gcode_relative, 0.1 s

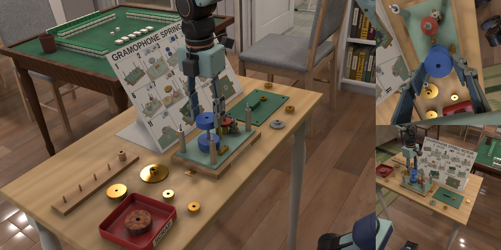R 492 -61 126, 0 -1 -100, -96 28 0, 57. Camera 189 698 611, 36 -77 -53, -92 -37 -10

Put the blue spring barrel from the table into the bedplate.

G91 G1 X0.5 Y0.1 Z-1.9 A0.0 B0.0 C0.0 S49.9
